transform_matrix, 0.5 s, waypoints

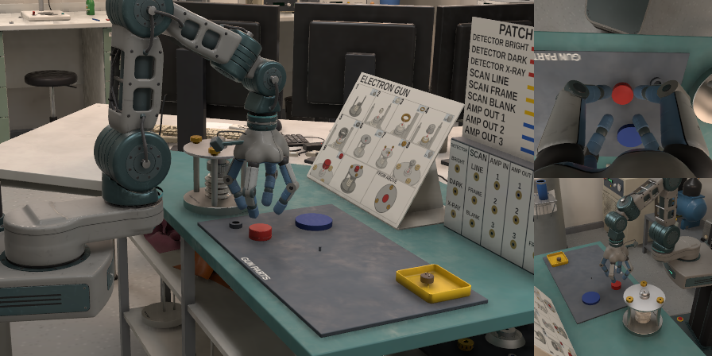R 472 154 80, 0 0 -100, 48 88 0, 57, tips 0 -38 158, 38 0 157, 0 38 157, -38 0 157. Base. Camera 217 -1446 625, 16 94 -29, 99 -16 2
matrix: -0.879 0.476 -0.005 0.472 0.476 0.879 0.001 0.154 0.004 -0.002 -1.000 0.080; gripper: 0.057; thumb: 0.000 -0.038 0.158; index: 0.038 0.000 0.157; middle: 0.000 0.038 0.157; ring: -0.038 0.000 0.157
base: 0.000 0.000 0.000

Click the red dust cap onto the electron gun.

matrix: -0.878 0.478 0.000 0.473 0.478 0.878 -0.001 0.152 -0.001 -0.001 -1.000 0.027; gripper: 0.056; middle: 0.000 0.037 0.157
